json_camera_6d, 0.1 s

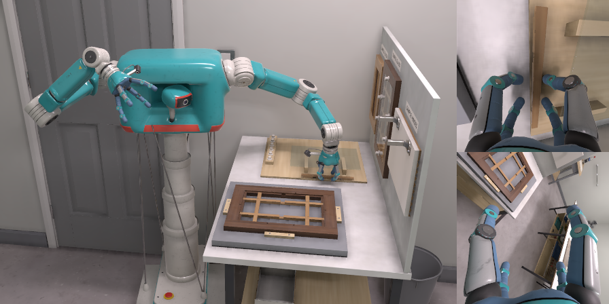R -289 -155 1609, 68 72 -11, -23 6 -97, 126, tips 0 -73 123, 72 0 123, 0 72 123, -72 0 123. L 409 95 2052, 4 81 59, -61 -45 66, 46, tips 0 30 123, 29 0 123, 0 -29 123, -30 0 123. Base. Camera 1769, -1 -91 -41
{"right": {"position": [-0.289, -0.155, 1.609], "rotation": [0.696, -0.687, -0.210, -0.230, 0.065, -0.971], "gripper": 0.126, "thumb": [0.000, -0.073, 0.123], "index": [0.072, 0.000, 0.123], "middle": [0.000, 0.072, 0.123], "ring": [-0.072, 0.000, 0.123]}, "left": {"position": [0.409, 0.095, 2.052], "rotation": [-0.794, 0.382, -0.473, -0.607, -0.449, 0.656], "gripper": 0.046, "thumb": [0.000, 0.030, 0.123], "index": [0.029, 0.000, 0.123], "middle": [0.000, -0.029, 0.123], "ring": [-0.030, 0.000, 0.123]}, "base": [0.000, 0.000, 0.000]}

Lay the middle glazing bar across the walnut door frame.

{"right": {"position": [-0.289, -0.155, 1.609], "rotation": [0.696, -0.687, -0.210, -0.230, 0.065, -0.971], "gripper": 0.126, "thumb": [0.000, -0.073, 0.123], "index": [0.072, 0.000, 0.123], "middle": [0.000, 0.072, 0.123], "ring": [-0.072, 0.000, 0.123]}, "left": {"position": [0.409, 0.095, 2.054], "rotation": [-0.797, 0.362, -0.483, -0.603, -0.435, 0.669], "gripper": 0.045, "thumb": [0.000, 0.027, 0.123], "index": [0.027, 0.000, 0.123], "middle": [0.000, -0.027, 0.123], "ring": [-0.028, 0.000, 0.123]}, "base": [0.000, 0.000, 0.000]}
